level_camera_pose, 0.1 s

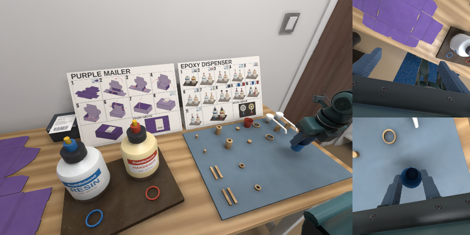R 442 405 403, -1 96 27, 100 -1 8, 37. L -542 63 133, 0 100 0, 88 0 47, 110. Base. Head -19 36. Camera 486, 0 59 80, 100 0 0
R611601351499596527600499508037 L365516283500600500588500547110 B500500500 E500500

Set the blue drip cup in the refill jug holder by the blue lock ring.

R598600346497596526599500511033 E501500
